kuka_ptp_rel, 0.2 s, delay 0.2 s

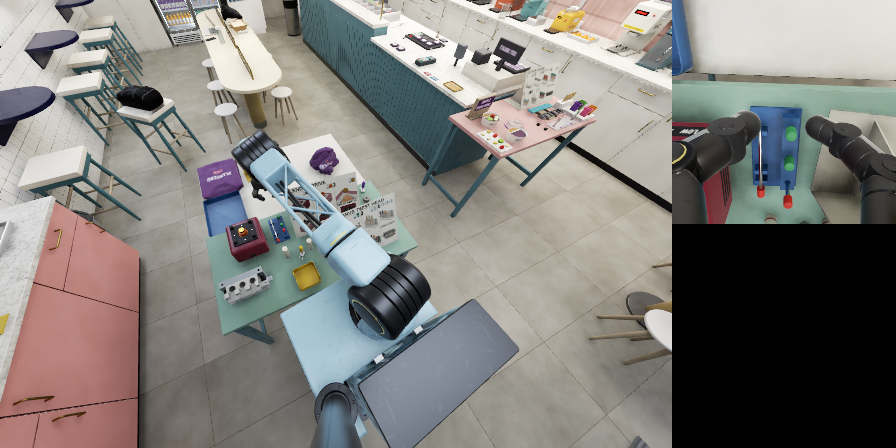R joints -13 78 -15 58 21 43 91, 920 81 164, 5 0 -100, -11 -99 0, 38, tips 0 -32 176, 30 123 158, 0 29 178, -30 123 158. Torso joints 867. Base. Camera 1 168 1165, 47 -28 -84, -51 -86 0

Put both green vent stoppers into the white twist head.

PTP_REL {A1 -0.06, A2 -0.29, A3 0.28, A4 1.58, A5 0.16, A6 -1.28, A7 -0.38}
GRIP(38.2)
